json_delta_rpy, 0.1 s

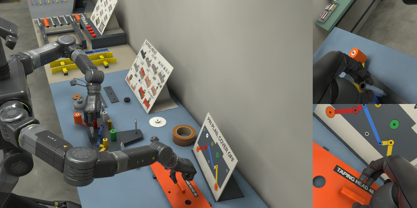R 579 -440 73, 0 0 -100, 100 0 0, 38, tips 15 20 124, 24 73 125, 6 73 125, -10 40 66, -21 39 60. L 313 3 124, 0 -5 -100, 44 90 -4, 6, tips 15 -36 124, 24 -56 125, 6 -57 125, -10 -37 59, -22 -40 52. Base. Camera 128 -1243 1063, 32 76 -56, 92 -38 1

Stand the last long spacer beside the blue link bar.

{"left": {"position": {"x": 0.5, "y": 0.2, "z": -8.1}, "grip": 0.00}}
